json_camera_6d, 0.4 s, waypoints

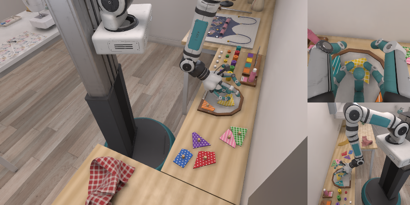R 359 -41 899, 81 55 21, -59 77 25, 51, tips 0 -59 146, 57 -18 147, 12 17 147, 13 -17 93, -19 -6 146. Base. Camera 714, -8 -68 -73
{"arm": {"position": [0.359, -0.041, 0.899], "rotation": [0.025, 0.324, -0.946, -0.591, 0.768, 0.247], "gripper": 0.051, "thumb": [0.000, -0.059, 0.146], "index": [0.057, -0.018, 0.147], "middle": [0.012, 0.017, 0.147], "ring": [0.013, -0.017, 0.093], "little": [-0.019, -0.006, 0.146]}, "base": [0.000, 0.000, 0.000]}

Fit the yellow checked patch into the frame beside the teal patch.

{"arm": {"position": [0.359, -0.042, 0.900], "rotation": [-0.360, 0.298, -0.884, -0.705, 0.534, 0.467], "gripper": 0.051, "thumb": [0.000, -0.059, 0.146], "index": [0.056, -0.019, 0.147], "middle": [0.013, 0.017, 0.147], "ring": [0.013, -0.017, 0.093], "little": [-0.019, -0.006, 0.146]}, "base": [0.000, 0.000, 0.000]}
